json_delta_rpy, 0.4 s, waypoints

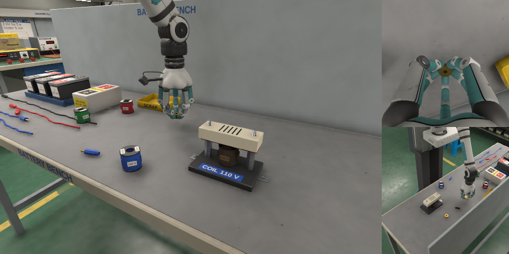R 613 -170 868, -1 0 -100, 100 6 -1, 23, tips 0 -19 145, 17 -6 145, 12 16 146, -12 16 146, -19 -7 146. Base. Camera 95 -588 1128, 74 52 -42, 57 -82 -1

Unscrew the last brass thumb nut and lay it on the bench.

{"arm": {"position": {"x": 2.7, "y": 5.0, "z": -31.0}, "rotation": {"roll": 0.1, "pitch": -0.3, "yaw": 0.1}, "grip": 0.05, "thumb": {"thumb_x": 0.0, "thumb_y": 12.8, "thumb_z": -6.9}, "index": {"index_x": -16.9, "index_y": 2.9, "index_z": -9.8}, "middle": {"middle_x": -14.4, "middle_y": -14.6, "middle_z": -11.5}, "ring": {"ring_x": 12.1, "ring_y": -16.9, "ring_z": -12.0}, "little": {"little_x": 16.5, "little_y": 9.9, "little_z": -10.5}}, "base": {"forward": 0.4, "left": 0.5, "turn_left": 0.0}}
